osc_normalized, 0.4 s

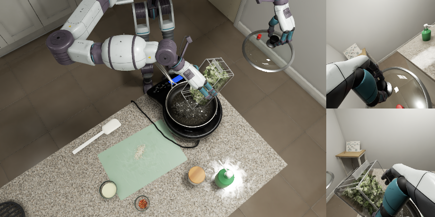R 681 95 1191, -15 51 -84, 96 28 0, 119, tips 22 -15 151, 30 131 153, 5 120 155. L 536 479 1224, 1 0 -100, -93 -38 -1, 32, tips 21 -29 153, 33 -82 155, 8 -81 154. Base. Camera 1247 -214 2250, -41 8 -91, 21 98 0

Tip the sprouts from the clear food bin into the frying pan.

[0.052, -0.180, -0.035, 0.242, 0.073, -0.007, -0.80, -0.008, -0.007, 0.000, 0.000, 0.000, 0.000, 0.000, 0.000, 0.000, 0.000, 0.000, 0.000, 0.000, 0.000, 0.000, 0.71, 0.000, 0.000, 0.000, 0.000, 0.000, 0.000, 0.000, 0.000, 0.000, 0.000, 0.000, 0.000]
